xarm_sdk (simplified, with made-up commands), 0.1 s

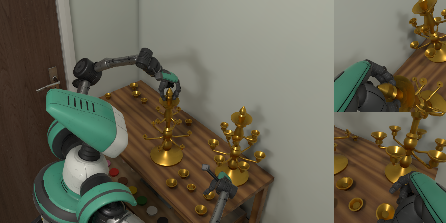R 534 -121 78, -22 45 -86, 88 48 3, 38, tips 15 11 125, 15 83 125, 6 44 74, -10 40 66, -21 39 60. L 488 187 334, 0 -1 -100, -100 3 0, 26, tips 15 -25 124, 24 -66 125, 6 -67 125, -10 -40 65, -22 -39 59. Base. Camera -166 -1066 1336, 36 71 -61, 90 -43 4
right.set_servo_cartesian([534.2, -121.3, 78.5, 178.1, -30.1, 119.8])
right.set_gripper_position(333)
right.move_thumb(15.2, 10.6, 124.6)
right.move_index(15.1, 82.9, 125.4)
right.move_middle(6.1, 43.5, 74.2)
right.move_ring(-9.8, 40.4, 66.4)
right.move_little(-21.3, 39.2, 59.7)
left.set_servo_cartesian([487.9, 186.5, 333.6, -179.9, -0.3, -91.6])
left.set_gripper_position(233)
left.move_thumb(15.3, -25.3, 124.2)
left.move_index(23.7, -66.4, 125.2)
left.move_middle(6.3, -66.8, 125.3)
left.move_ring(-9.8, -39.8, 65.0)
left.move_little(-21.5, -38.9, 58.7)
base.move(0.0, 0.0, 0.0)

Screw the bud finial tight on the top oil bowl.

right.set_servo_cartesian([534.5, -121.6, 78.0, 178.2, -30.2, 119.8])
right.set_gripper_position(331)
right.move_thumb(15.2, 10.5, 124.6)
right.move_index(15.2, 82.9, 125.4)
right.move_middle(6.1, 43.5, 74.3)
right.move_ring(-9.8, 40.5, 66.4)
right.move_little(-20.9, 38.5, 59.6)
left.set_servo_cartesian([487.9, 185.7, 334.2, -179.7, 0.1, -74.6])
left.set_gripper_position(73)
left.move_thumb(14.8, -29.4, 124.2)
left.move_index(23.6, -63.4, 125.2)
left.move_middle(6.3, -64.3, 124.8)
left.move_ring(-9.9, -39.7, 65.8)
left.move_little(-21.5, -39.2, 59.7)
